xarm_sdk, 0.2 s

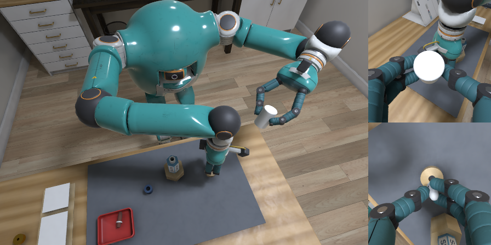R 561 -32 913, 1 0 -100, 86 -51 1, 1, tips 0 -8 146, 12 8 147, -12 12 147. L 551 102 1096, 35 -79 -51, -92 -40 0, 25, tips 0 22 145, 12 -20 146, -12 -20 146. Base. Camera 744 -187 1496, -52 18 -84, 35 94 -1
right.set_servo_cartesian([561.1, -32.3, 912.7, 179.5, -0.2, 59.4])
right.set_gripper_position(7)
right.move_thumb(0.0, -8.0, 145.7)
right.move_index(11.5, 8.5, 146.9)
right.move_middle(-11.5, 11.7, 146.6)
left.set_servo_cartesian([551.2, 102.1, 1096.1, -179.7, -59.3, -66.7])
left.set_gripper_position(168)
left.move_thumb(0.0, 21.6, 144.8)
left.move_index(11.5, -20.3, 146.2)
left.move_middle(-11.5, -20.4, 146.2)
base.move(0.0, 0.0, 0.0)

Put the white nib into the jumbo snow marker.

right.set_servo_cartesian([560.9, -33.1, 958.9, 179.5, -0.2, 59.4])
right.set_gripper_position(3)
right.move_thumb(0.0, -4.7, 144.6)
right.move_index(11.5, 6.4, 146.2)
right.move_middle(-11.5, 9.4, 145.8)
left.set_gripper_position(67)
left.move_thumb(0.0, -2.3, 134.8)
left.move_index(11.5, 1.1, 137.6)
left.move_middle(-11.5, -0.8, 138.4)
base.move(-0.1, 0.0, 0.0)
